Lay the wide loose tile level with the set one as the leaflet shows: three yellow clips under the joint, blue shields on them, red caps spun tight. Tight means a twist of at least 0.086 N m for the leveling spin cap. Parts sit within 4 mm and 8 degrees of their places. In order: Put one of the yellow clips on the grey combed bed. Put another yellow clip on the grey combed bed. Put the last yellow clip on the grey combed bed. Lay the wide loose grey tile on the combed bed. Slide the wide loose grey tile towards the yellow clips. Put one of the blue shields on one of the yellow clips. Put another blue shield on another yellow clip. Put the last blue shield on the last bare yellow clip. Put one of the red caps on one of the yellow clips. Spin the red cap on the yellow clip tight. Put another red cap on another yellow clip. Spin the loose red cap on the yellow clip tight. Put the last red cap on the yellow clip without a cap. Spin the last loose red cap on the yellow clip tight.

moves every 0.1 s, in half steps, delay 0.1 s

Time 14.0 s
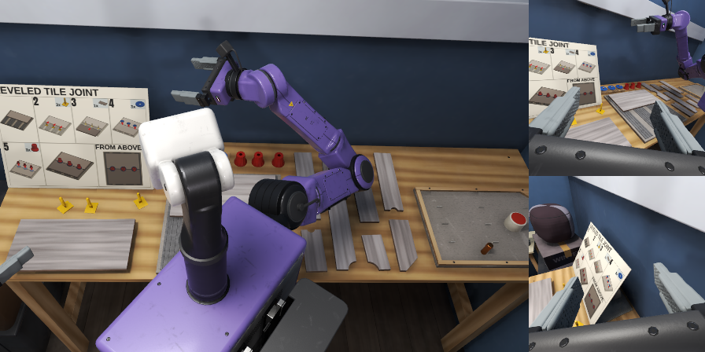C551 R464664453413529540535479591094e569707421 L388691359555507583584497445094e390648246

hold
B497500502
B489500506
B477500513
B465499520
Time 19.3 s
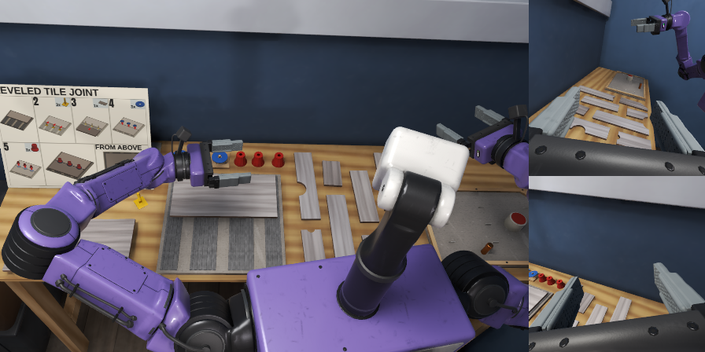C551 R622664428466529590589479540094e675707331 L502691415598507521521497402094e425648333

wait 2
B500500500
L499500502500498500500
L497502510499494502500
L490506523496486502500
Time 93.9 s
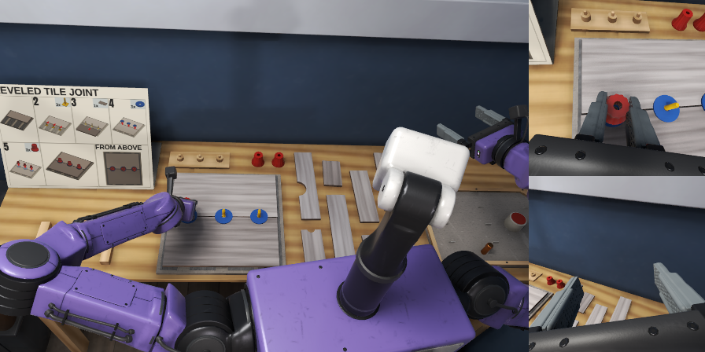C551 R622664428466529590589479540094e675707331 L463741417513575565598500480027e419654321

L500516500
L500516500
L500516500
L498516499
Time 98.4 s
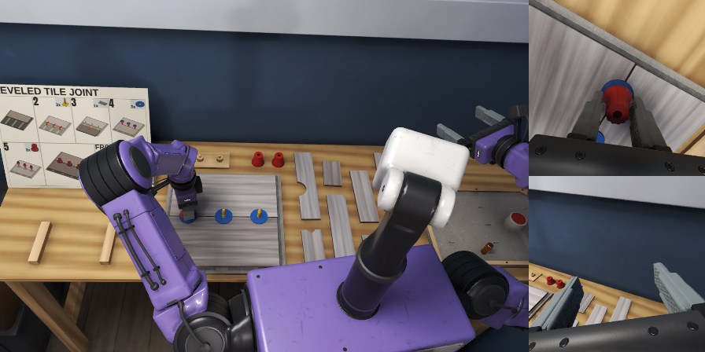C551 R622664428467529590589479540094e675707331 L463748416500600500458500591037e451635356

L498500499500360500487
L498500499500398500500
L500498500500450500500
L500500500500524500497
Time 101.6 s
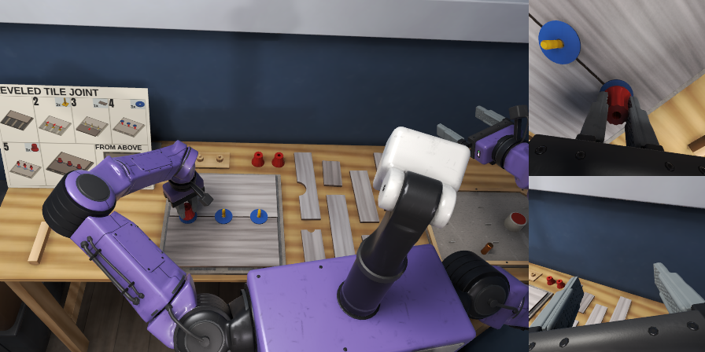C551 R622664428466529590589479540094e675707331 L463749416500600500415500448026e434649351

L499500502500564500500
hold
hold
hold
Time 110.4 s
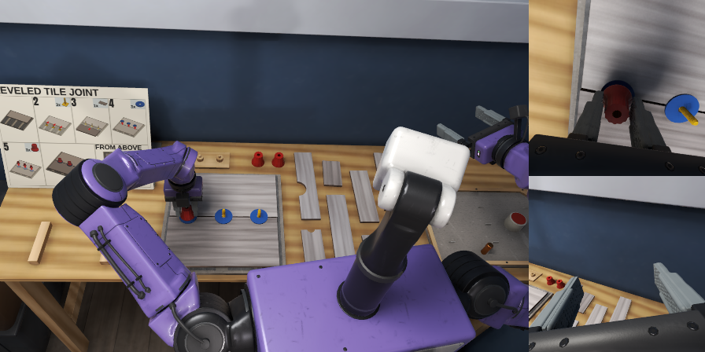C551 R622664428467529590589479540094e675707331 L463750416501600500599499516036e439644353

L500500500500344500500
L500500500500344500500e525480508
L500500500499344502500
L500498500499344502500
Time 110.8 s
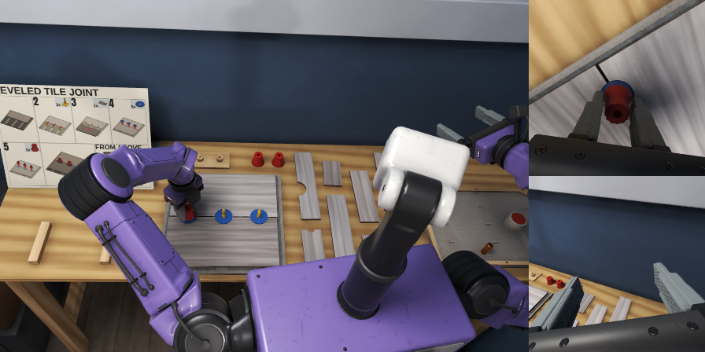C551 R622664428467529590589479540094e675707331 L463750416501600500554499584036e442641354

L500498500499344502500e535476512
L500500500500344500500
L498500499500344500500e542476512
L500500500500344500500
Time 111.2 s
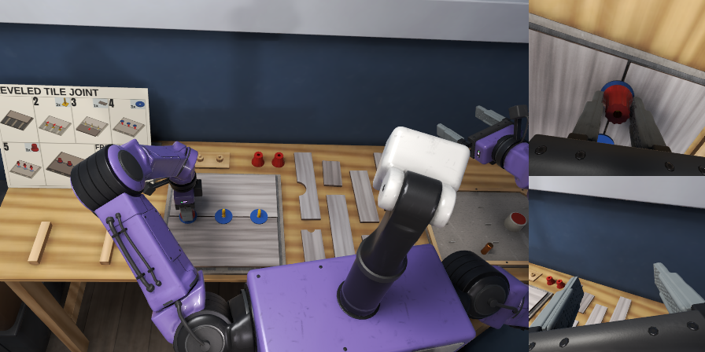C551 R622664428467529590589479540094e675707331 L463750416500600500475500597036e447638356

L500500500500344500500
L500500500500352500488
L499500502500392500500
L499500502500448500500
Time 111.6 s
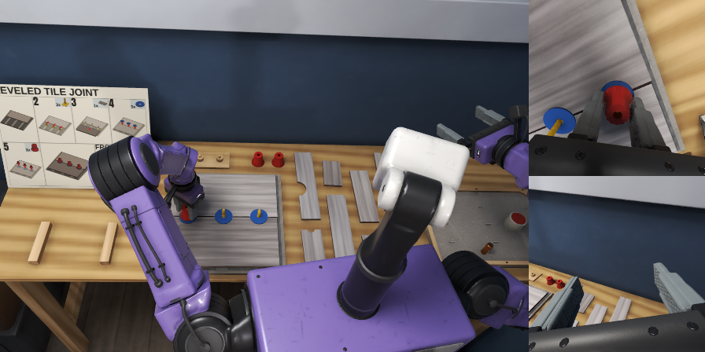C551 R622664428467529590589479540094e675707331 L463750416500600501412500548027e454634358

L498500499500522500500
L498500499500586500500
L498500499500628500497e462516489
L500500500500648500500
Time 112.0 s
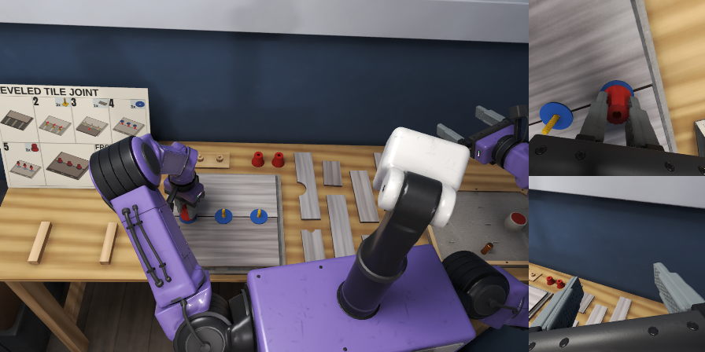C551 R622664428466529590589479540094e675707331 L463750416500600501417500556026e454634358

L500500500500654500500
L500500500500654500500
L500502500500654500500e465524488
L500502500501656498500
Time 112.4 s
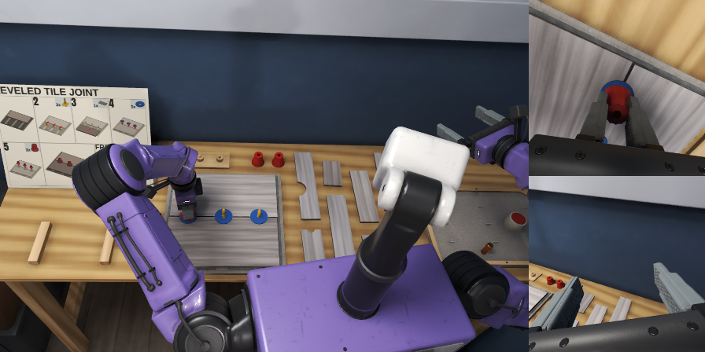C551 R622664428466529590589479540094e675707331 L463750416500600500483500599026e448637356

L500500500501656498500
L498500499501656498500e472520492
L498500499500656500500
L498502499500656500500
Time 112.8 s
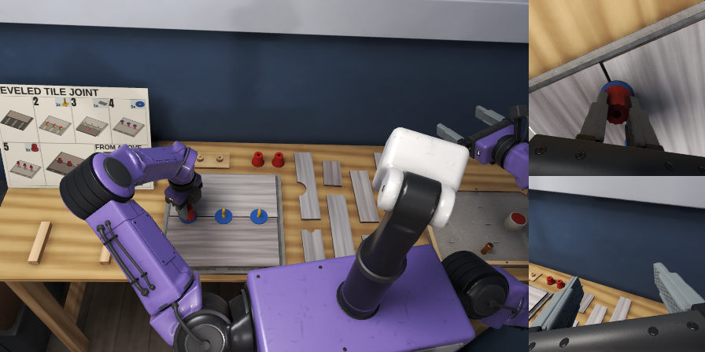C551 R622664428466529590589479540094e675707331 L463750416501600500561499579026e442641354

L500502500500656500500
L500502500500656500500
L498500499500656500500
L498500499500656500500e488512495
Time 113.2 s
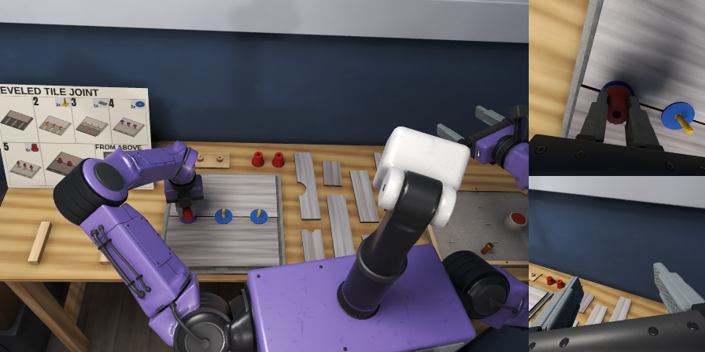C551 R622664428466529590589479540094e675707331 L463750416500600500600500509026e439644354

L498500499500656500500
L500502500500656500500
L500502500500656500500
L500502500500654500500
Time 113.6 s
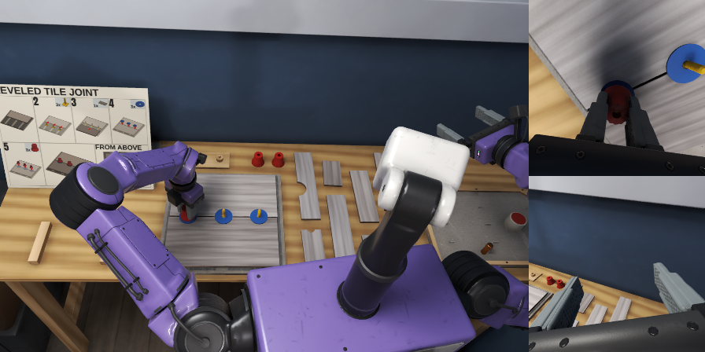C551 R622664428466529590589479540094e675707331 L463750416500600500574500432026e437646353

L498500499498654499500
L498500499498656499500e494508498
L498500499498656499500
L500502500500656500500
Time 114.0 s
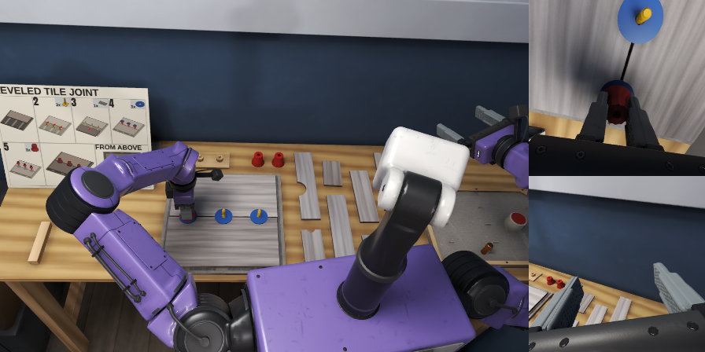C551 R622664428466529590589479540094e675707331 L463750416500600499500499400026e435648352

L500502500500656500500
L500502500500656500500
L500502500500656500500
L499502502500648500500e496504499
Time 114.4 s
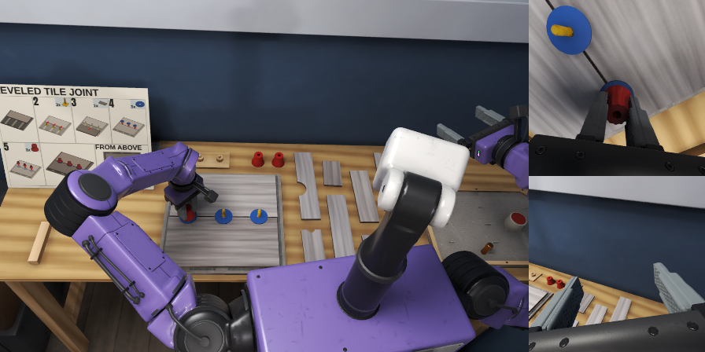C551 R622664428466529590589479540094e675707331 L463750416499600500427500432026e434649352

L499500502500610500500
hold
L500500500500528500500
hold
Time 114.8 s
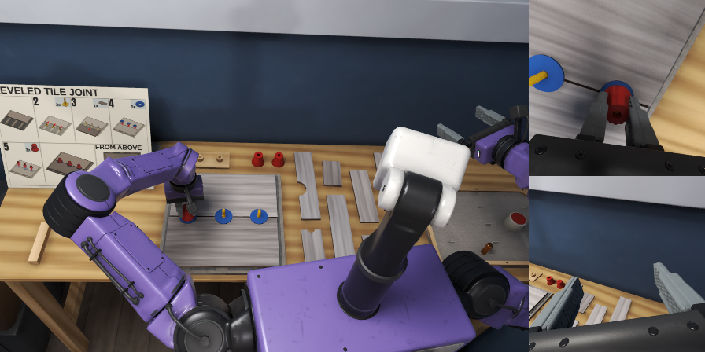C551 R622664428466529590589479540094e675707331 L463750416500600500402500482026e434650351

hold
hold
L498500499500454500510
L498500499500406500500
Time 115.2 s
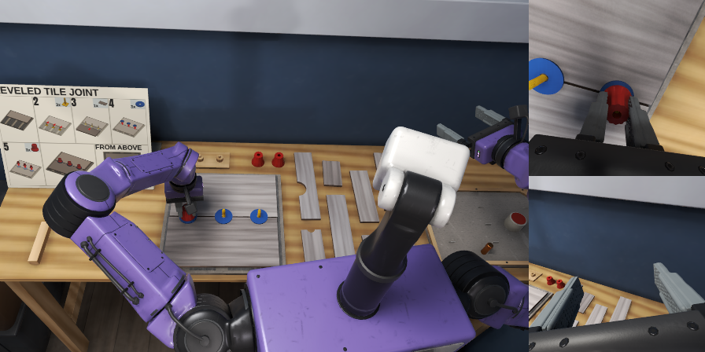C551 R622664428466529590589479540094e675707331 L463750416500600501401500485026e434650351

L500500500500366500500
L500500500500350500500e509492505
L500500500500346500500
L500500500500344500500
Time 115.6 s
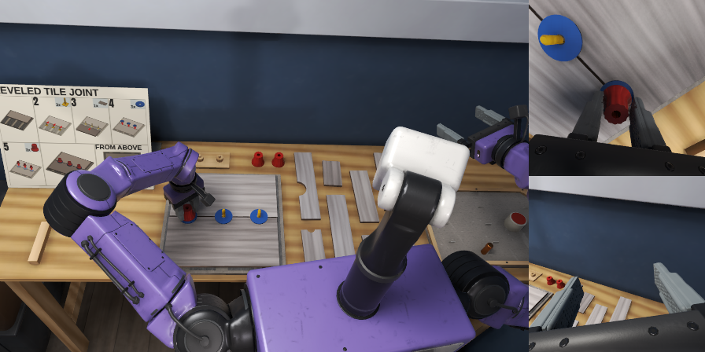C551 R622664428467529590589479540094e675707331 L463750416499600500431500427036e434650352

L500500500500344500500
L500500500500344500500e509492505
L500500500500344500500
L500500500500344500500
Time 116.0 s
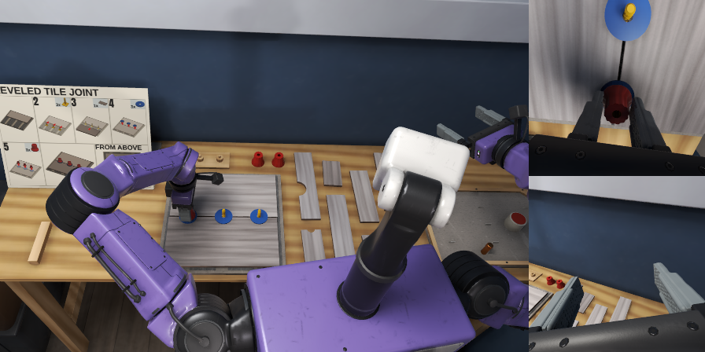C551 R622664428467529590589479540094e675707331 L463751416500600500507500400036e435648352

L500500500500344500500e510488503
L500500500500344500500
L500500500500344500500
L500500500500344500500
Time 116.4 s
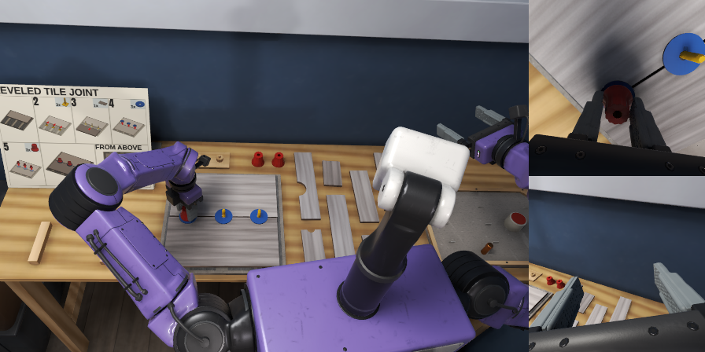C551 R622664428467529590589479540094e675707331 L463751416500600499578500438036e437647353

L500500500500344500500e515484505
L500500500500344500500
L500500500499344502500
L500500500499344502500
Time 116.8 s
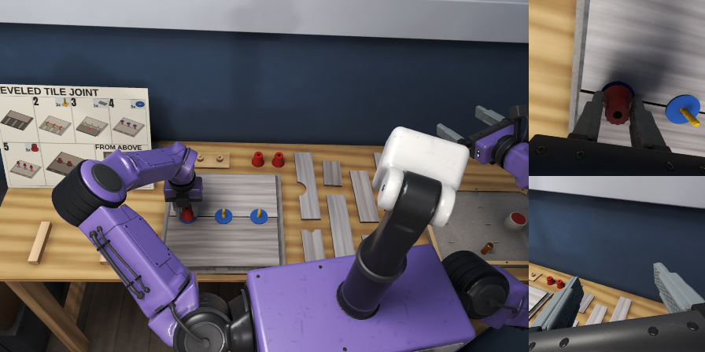C551 R622664428467529590589479540094e675707331 L463751416501600500599499516036e439645354

L500498500500344500500e523480507
L500500500500344500500
L500500500500344500500
L500500500500344500500
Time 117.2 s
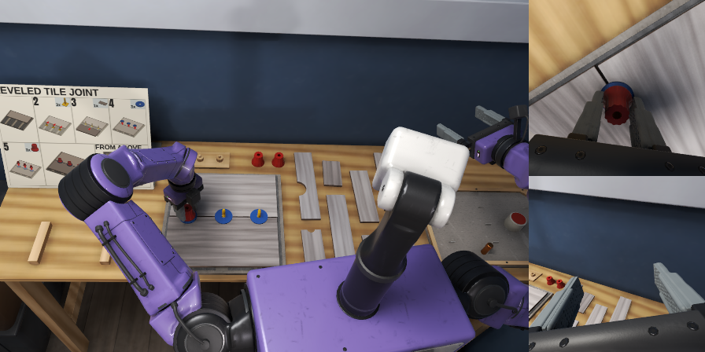C551 R622664428467529590589479540094e675707331 L463751416501600500555499583036e442642355

L500498500499344502500
L500500500499344502500e535476512
L501500498499344502500
L500500500500344500500
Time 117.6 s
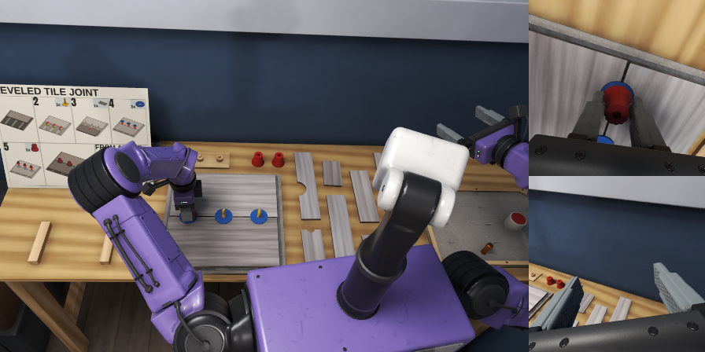C551 R622664428467529590589479540094e675707331 L463751416500600500476500597036e446639356

L500498500500344500500e546476514
L500500500500352500488
L498500499500392500500
L498500499500446500500
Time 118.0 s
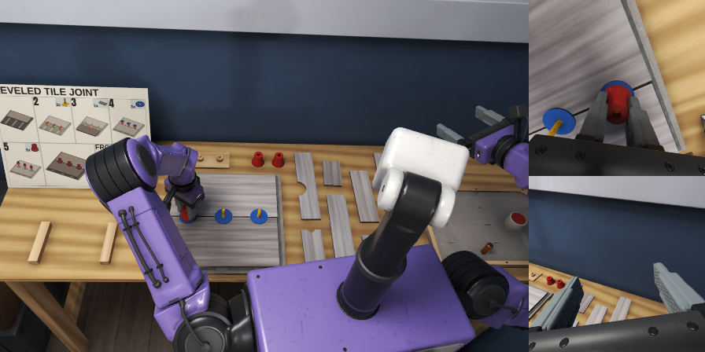C551 R622664428467529590589479540094e675707331 L463750416500600501413500549027e453635358

L498500499500522500500
L497502500500586500497
L498502499500628500500
L500502500500648500500
